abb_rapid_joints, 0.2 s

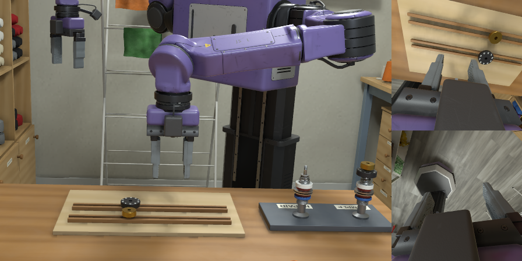R joints 170 -16 -24 131 41 -57 -25, 362 -340 218, 0 0 -100, 0 -100 0, 94. L joints 93 51 78 94 -59 -97 119, 535 252 93, -1 1 -100, 73 -68 -1, 48. Torso joints 759. Base. Camera 1221 926 420, -72 -65 -25, -68 73 5
T_ROB_R: MoveAbsJ [169.7,-16.5,-24.5,131.2,40.9,-57.0,-24.9], vmax, fine, tool0;
T_ROB_R: g_MoveTo 94.0;
T_ROB_L: MoveAbsJ [92.7,51.1,78.1,94.2,-59.4,-96.8,119.0], vmax, fine, tool0;
T_ROB_L: g_MoveTo 47.9;
Set_torso [759.2];
Set_base [0.0,0.0,0.0];

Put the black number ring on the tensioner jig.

T_ROB_R: MoveAbsJ [169.5,-16.3,-24.5,131.2,40.9,-56.7,-25.1], vmax, fine, tool0;
T_ROB_L: MoveAbsJ [88.8,39.0,79.6,81.4,-61.1,-94.2,117.6], vmax, fine, tool0;
Set_torso [761.1];
